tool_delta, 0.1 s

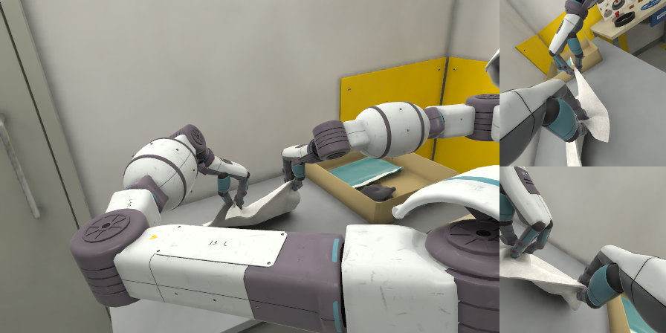R 87 550 991, -10 98 19, -41 -22 88, 0, tips 20 46 153, 30 64 155, 6 64 155. L -90 573 931, 0 100 1, -86 0 -51, 0, tips 15 -45 153, 29 -63 155, 2 -65 157. Base. Camera 704, -4 44 90, 100 8 0

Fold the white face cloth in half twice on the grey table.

R500469518499500500500t506535485i498476488m500489494 L523503520500501502500t510465485i499524489m505516491 B500500500
